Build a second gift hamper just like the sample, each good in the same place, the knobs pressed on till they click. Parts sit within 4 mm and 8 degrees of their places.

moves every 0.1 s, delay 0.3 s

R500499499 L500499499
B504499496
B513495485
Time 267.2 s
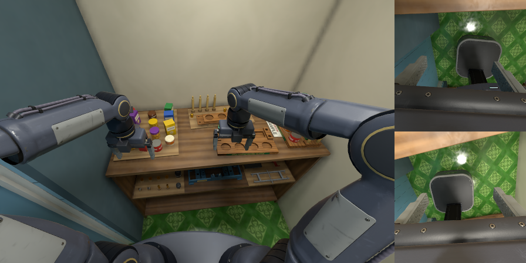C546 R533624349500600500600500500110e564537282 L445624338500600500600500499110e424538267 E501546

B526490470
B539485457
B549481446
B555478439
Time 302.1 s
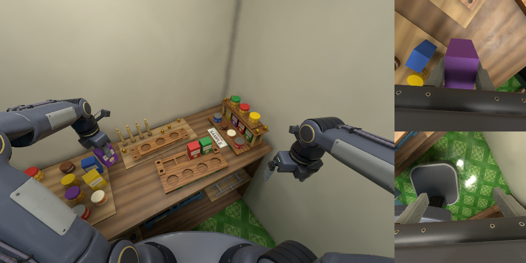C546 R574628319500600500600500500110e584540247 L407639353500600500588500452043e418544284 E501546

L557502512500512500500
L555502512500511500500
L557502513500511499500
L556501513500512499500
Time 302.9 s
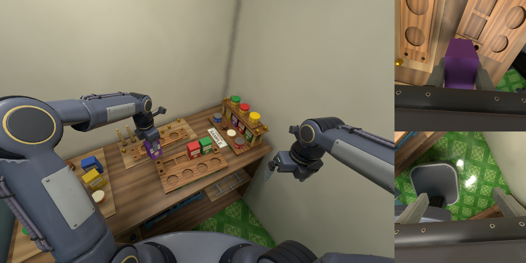C546 R574628319500600500600500500110e584540247 L454641364500600499567499425043e430547299 E501546

L534529507500512499500
L517541503501510499500
L504538500501507500500
L500526499500504500500
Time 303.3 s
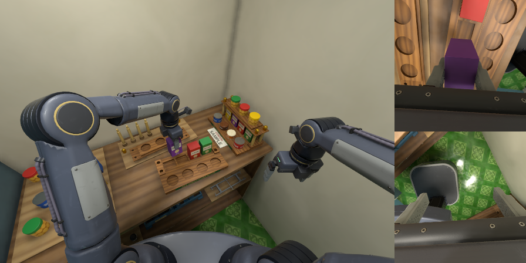C546 R574628319500600500600500500110e584540247 L476645370500600499553500415043e440552310 E501546

L499513499
hold
hold
hold
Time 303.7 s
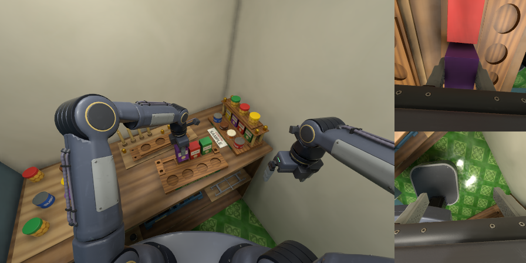C546 R574628319500600500600500500110e584540247 L481660371500600500543500410043e444558317 E501546

hold
hold
L498499499
hold
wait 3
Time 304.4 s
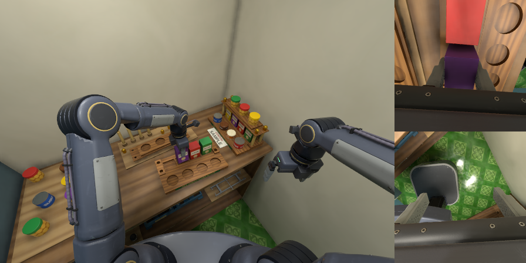C546 R574628319500600500600500500110e584540247 L481661371500600500543500410043e443558317 E501546

L499500500
L499502500
L499504500
L500505499
L500505499
L499505499
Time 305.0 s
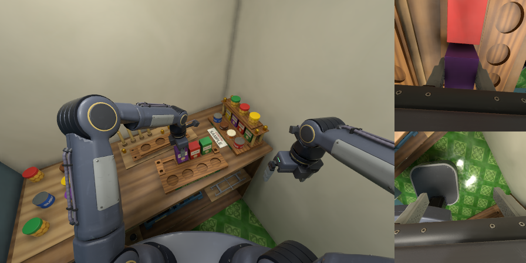C546 R574628319500600500600500500110e584540247 L480662371500600500543500410043e443559318 E501546

L499505499
L499505499
L500505499
hold
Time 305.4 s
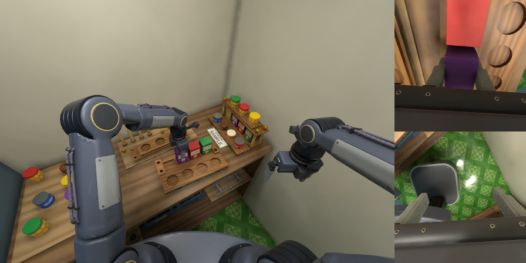C546 R574628319500600500600500500110e584540247 L480664371500600500543500410043e444560319 E501546

hold
L499499499
hold
L499500499500500500510
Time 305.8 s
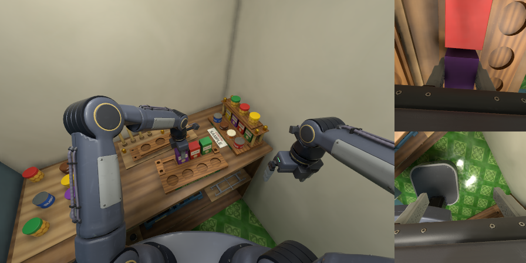C546 R574628319500600500600500500110e584540247 L481666371500600500543500410043e444561320 E501546

L499500499500500500509
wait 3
L500499499
L500497499
L500490499
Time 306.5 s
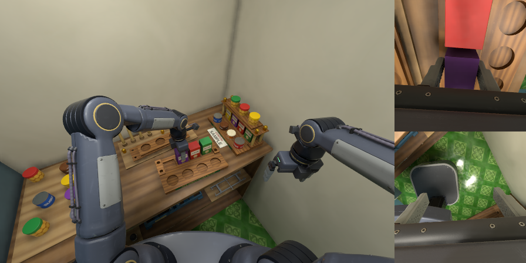C546 R574628319500600500600500500110e584540247 L480666371500600500543500410052e444561320 E501546

L499481499501500500507
L498468499500499500500
L494460497500497500500
L479466492500495500500
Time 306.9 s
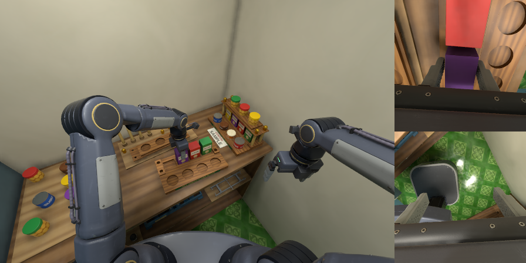C546 R574628319500600500600500500110e584540247 L480664371500600500543500410052e444560319 E501546

L461480485500494500500
L451492482500494500500
L449497481500494500500
L449499481500495500500
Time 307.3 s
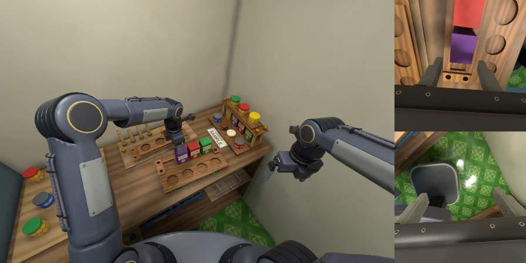C546 R574628319500600500600500500110e584540247 L474650369500600500547500412059e440554312 E501546

L449498481500495500500
L448498481499494500500
L448498481499494500500
L449498481500495500500
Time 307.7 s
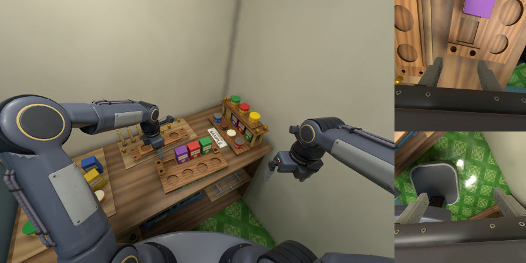C546 R574628319500600500600500500110e584540247 L454649361500600501554500416059e430548301 E501546

L449498481500495500500
L449498481500494501500
L449498481500494501500
L449498481500494500500
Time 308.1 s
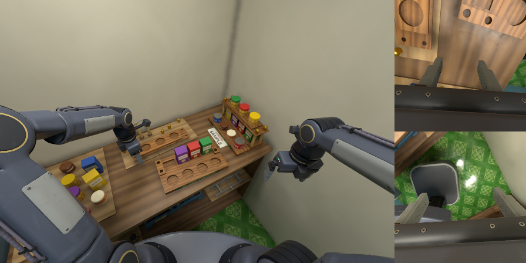C546 R574628319500600500600500500110e584540247 L432648354501600500561500421059e422545291 E501546

L449498481500494500500
L449498481500495501500
L449499481500495501500
L453504483500494500500
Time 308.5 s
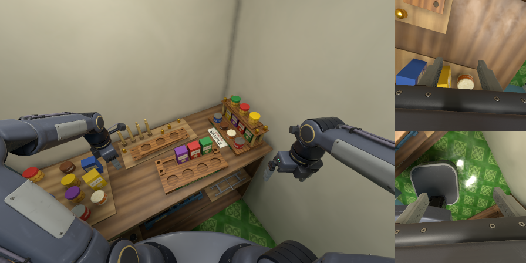C546 R574628319500600500600500500110e584540247 L411648346501600500568500426059e417544283 E501546

L459510485500495500500
L474515490500496500500
L490516495
L498510498500499501500
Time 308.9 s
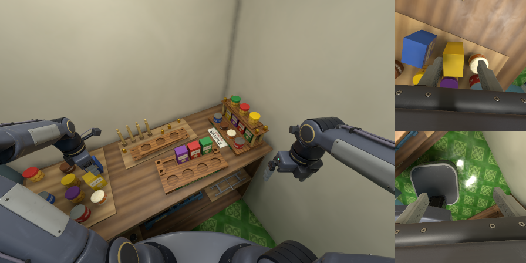C546 R574628319500600500600500500110e584540247 L390649339501600500573500432059e414544279 E501546

L500503499500499501500
hold
hold
hold
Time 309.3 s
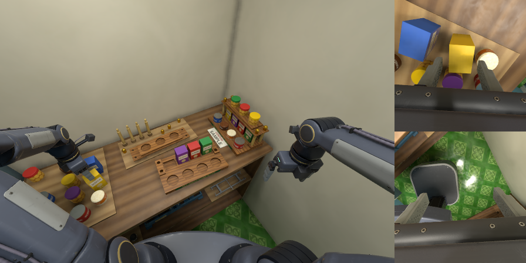C546 R574628319500600500600500500110e584540247 L386654337500600500575500434059e412547281 E501546

hold
L501499499
hold
L501499499
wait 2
L500504499
L500510498
L501519498
L501524499
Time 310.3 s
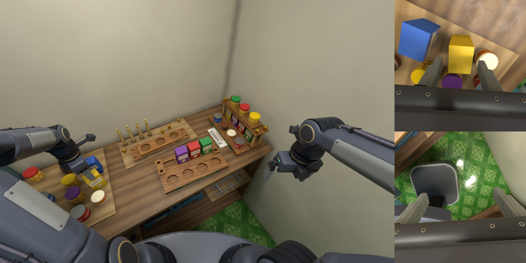C546 R574628319500600500600500500110e584540247 L386654337500600500575500434059e412547282 E501546

L500524499
L500518499
L500510499
L500503499
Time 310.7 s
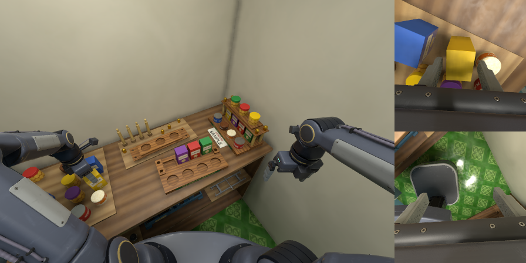C546 R574628319500600500600500500110e584540247 L386661337500600500575500434059e410549285 E501546

hold
L501499499500500500460
L501499499500500500460
L500499499500500500460
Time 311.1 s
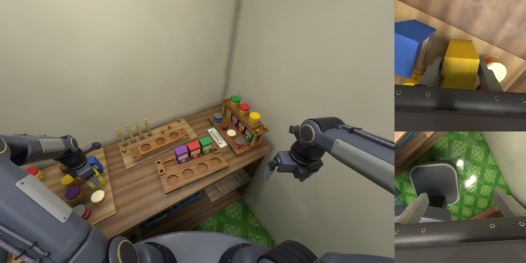C546 R574628319500600500600500500110e584540247 L386667337500600500575500434059e408551288 E501546

hold
L500499499500500500460
L501499499500500500490
L501499499500500500490
L501499499500500500490
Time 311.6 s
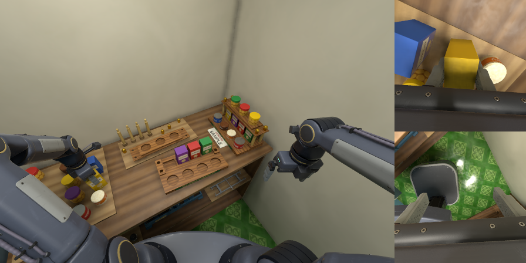C546 R574628319500600500600500500110e584540247 L386667337500600500576500434043e408551288 E501546

hold
L500499499
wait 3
L500491499501501500500
L503482500501502500500
L515477503500504500500
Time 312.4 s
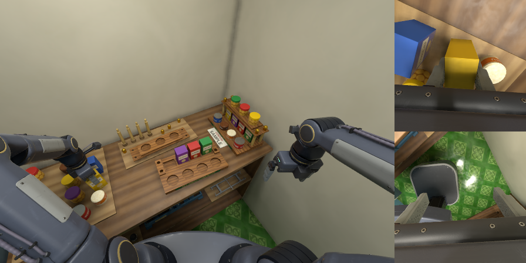C546 R574628319500600500600500500110e584540247 L386667337500600500575500434042e408551288 E501546

L529478508499505500500
L542484513500506500500
L549491516500507500500
L552495516500507500500
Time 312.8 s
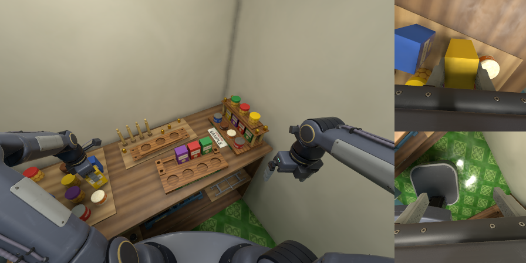C546 R574628319500600500600500500110e584540247 L390660338500600500573500431042e411549285 E501546

L554496517500507500500
L554496516500507499500
L552495516500507499500
L552495517500507500500
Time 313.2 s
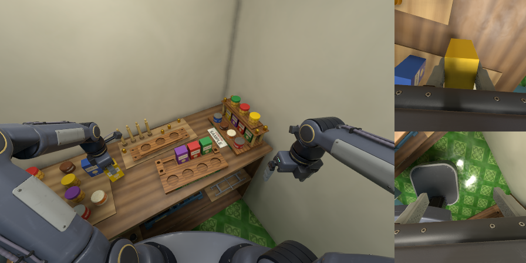C546 R574628319500600500600500500110e584540247 L410656345500600500566500425042e416546286 E501546

L552495516500507500500
L552496516501507500500
L553495517501507499500
L552495516500506499500
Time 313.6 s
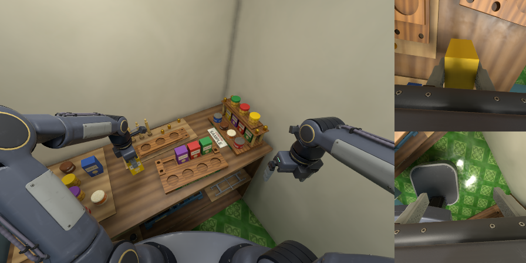C546 R574628319500600500600500500110e584540247 L432655352500600499558500419042e421546292 E501546

L551497515500506500500
L544506514500507500500
L534514510500506500500
L519519505500504499500
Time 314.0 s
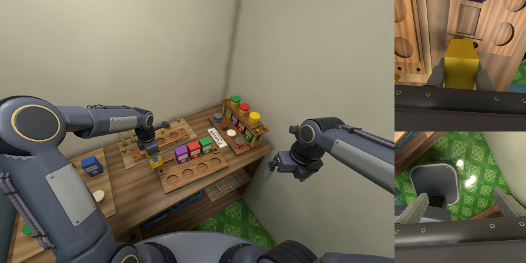C546 R574628319500600500600500500110e584540247 L454653360500600500550500413042e428548300 E501546

L507518502
L499511499501501500500
hold
hold
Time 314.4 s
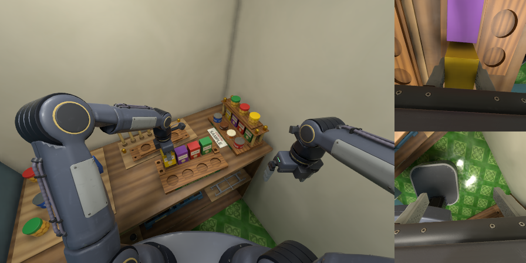C546 R574628319500600500600500500110e584540247 L466659363500600499543499410042e435552309 E501546

hold
hold
hold
L499500500
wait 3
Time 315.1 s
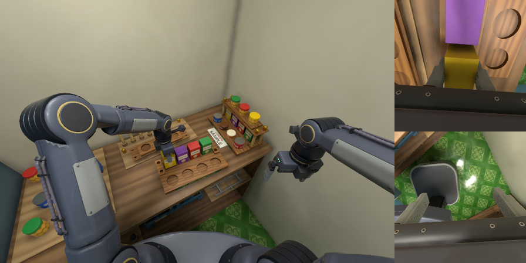C546 R574628319500600500600500500110e584540247 L466661363500600500543500410042e436553310 E501546

hold
L499500499
L499502499500499500500
L499504499
L499505499
L499505498
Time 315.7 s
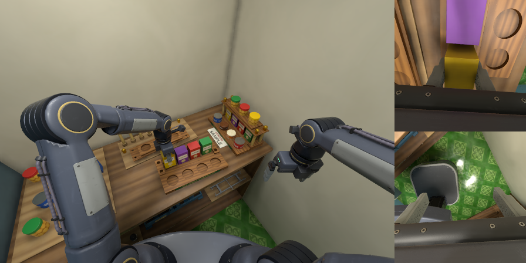C546 R574628319500600500600500500110e584540247 L465662364500600500543500410042e435553310 E501546

L500505498
L500505499
L500505499
L499504499
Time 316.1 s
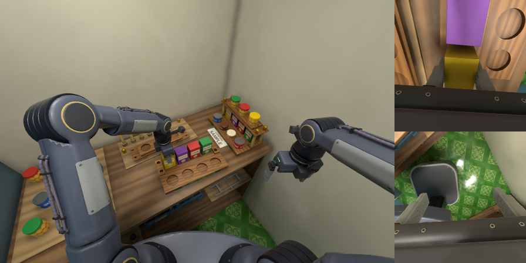C546 R574628319500600500600500500110e584540247 L465664364500600500544500410042e436554311 E501546

hold
hold
L500500499500500500510
hold
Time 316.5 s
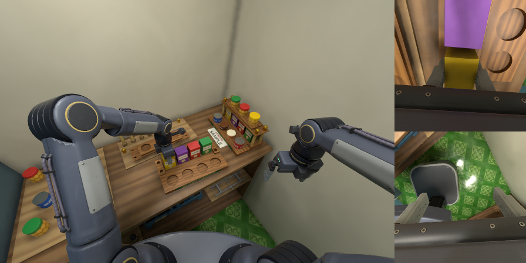C546 R574628319500600500600500500110e584540247 L465666363500600500544500410042e436555313 E501546

hold
hold
hold
hold
L499498499
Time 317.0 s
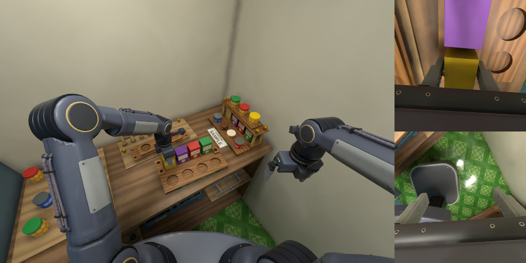C546 R574628319500600500600500500110e584540247 L465666363500600500544500410052e436555313 E501546

L499491500
L500482499500500500517
L499468498500498500500
L495460496500495500500
L481467487500493500500
L466484475500492500500
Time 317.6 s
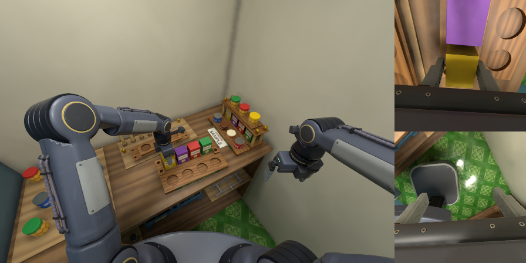C546 R574628319500600500600500500110e584540247 L465663363500600500544500410052e436554311 E501546

L457497468500492500500
L456502467500492500500
L455504467500492500500
L455504467500492500500
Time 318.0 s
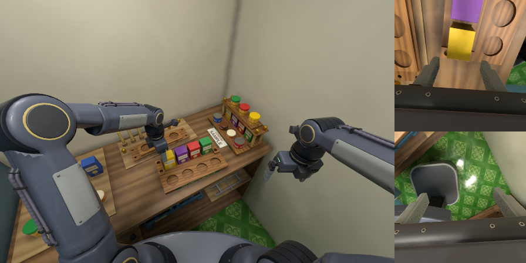C546 R574628319500600500600500500110e584540247 L458651358500600500551500414069e431547300 E501546

L456503467500492500500
L456503467500492500500
L456503468499492500500
L455504467499492500500
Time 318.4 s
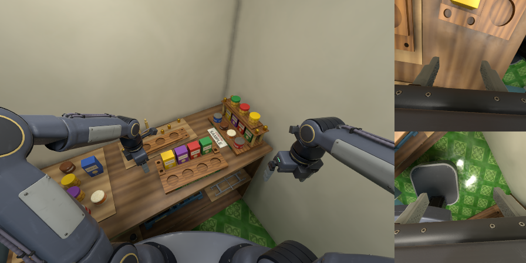C546 R574628319500600500600500500110e584540247 L440652345500600501561500421069e424543287 E501546

L456504467500492500500
L455503467500492501500
L456503467500492501500
L457503468500492500500
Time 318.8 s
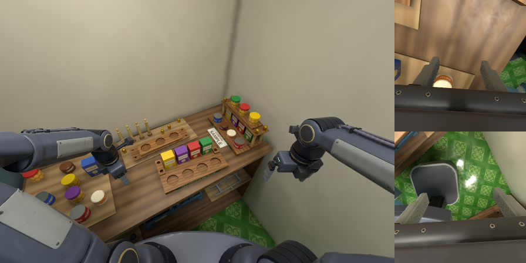C546 R574628319500600500600500500110e584540247 L421654332501600500570500428069e420541275 E501546

L456504468500492500500
L456504468500492501500
L459508470500492501500
L463513473500493500500
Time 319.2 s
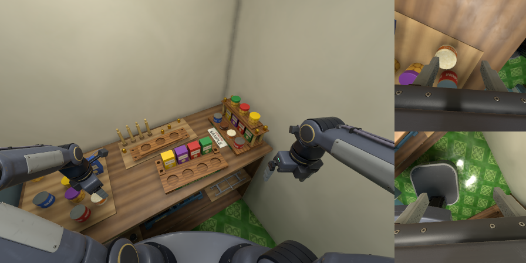C546 R574628319500600500600500500110e584540247 L403656318501600500578500437069e419540267 E501546

L477517483499495500500
L489518491499496500500
L498512498
L500505499500499501500
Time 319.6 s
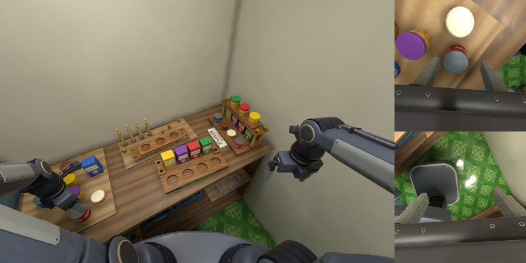C546 R574628319500600500600500500110e584540247 L386659306501600501584500446069e417540267 E501546

hold
hold
hold
hold
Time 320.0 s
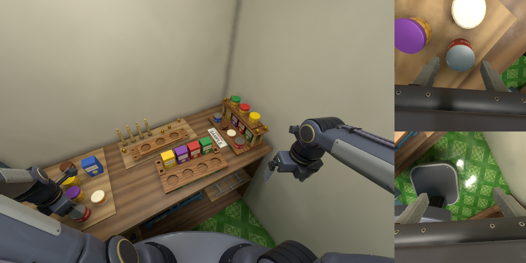C546 R574628319500600500600500500110e584540247 L383665304500600500586500449069e414542271 E501546

hold
L501499500
hold
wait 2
L500505499
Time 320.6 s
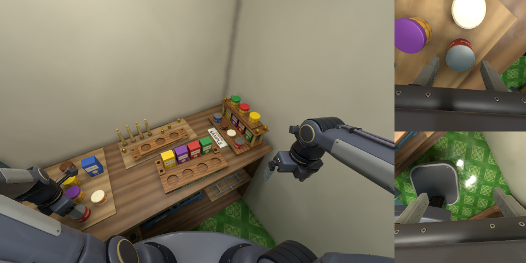C546 R574628319500600500600500500110e584540247 L383664304500600500586500449069e415542271 E501546

L500511499
L501518499
L501521499
L500520499
L500515499
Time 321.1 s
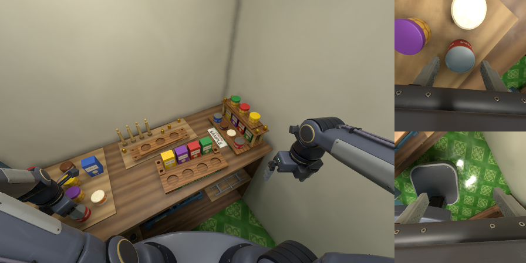C546 R574628319500600500600500500110e584540247 L383666304500600500586500449069e413543272 E501546

L500508499
hold
hold
L501499499501500500460
